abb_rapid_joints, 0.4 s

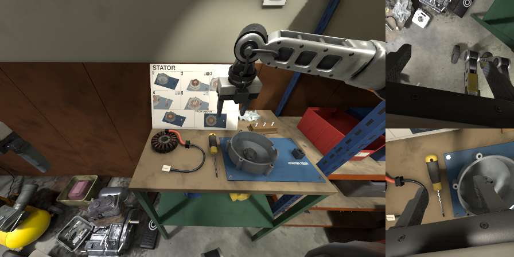R joints 107 53 -94 109 -89 93 -114, 453 -241 175, 19 -8 -98, -20 -98 4, 70. L joints 107 74 -96 113 -82 98 -141, 381 339 153, 0 0 -100, 0 -100 0, 110. Torso joints 377. Base. Head -14 40. Camera 122 -21 419, 74 -19 -65, -25 -97 0
T_ROB_R: MoveAbsJ [106.8,53.5,-93.7,108.7,-89.2,93.4,-113.9], vmax, fine, tool0;
T_ROB_R: g_MoveTo 70.0;
T_ROB_L: MoveAbsJ [107.0,74.1,-95.7,112.6,-81.5,98.1,-141.1], vmax, fine, tool0;
T_ROB_L: g_MoveTo 110.0;
Set_torso [376.9];
Set_base [0.0,0.0,0.0];
Set_head [-14.3,40.2];

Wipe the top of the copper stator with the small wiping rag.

T_ROB_R: MoveAbsJ [103.6,65.6,-94.6,105.0,-98.0,88.0,-124.5], vmax, fine, tool0;
